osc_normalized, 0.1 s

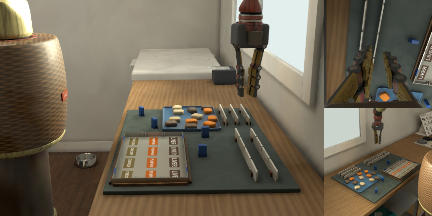R 760 -142 208, -2 -1 -100, -97 -26 2, 20. Camera 583 -1283 487, -5 96 -28, 100 5 -2

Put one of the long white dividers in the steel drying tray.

[0.005, 0.004, -0.157, -0.001, -0.001, -0.102, 0.70]
